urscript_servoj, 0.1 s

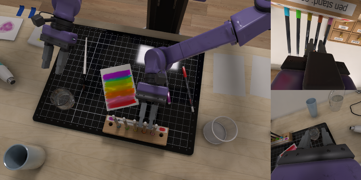R joints 161 40 13 127 -122 -46 -60, 579 -291 933, 84 -12 -53, -14 -99 0, 39. L joints 109 15 55 95 -139 -80 -39, 679 38 890, 98 2 -20, -2 100 0, 19. Torso joints 601. Base. Camera 791 46 1499, -33 -10 -94, -24 97 -2
servoj([2.8144, 0.7016, 0.2285, 2.2087, -2.1375, -0.8057, -1.0532]) # right
rq_move(148) # right
servoj([1.8954, 0.2667, 0.9601, 1.6628, -2.4214, -1.4007, -0.6826]) # left
rq_move(203) # left
set_torso([0.601])
set_base([0.000, 0.000, 0.0000])

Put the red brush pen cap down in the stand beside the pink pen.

servoj([1.8960, 0.2683, 0.9598, 1.6674, -2.4215, -1.4045, -0.6806]) # left
set_base([0.000, 0.000, -0.0001])
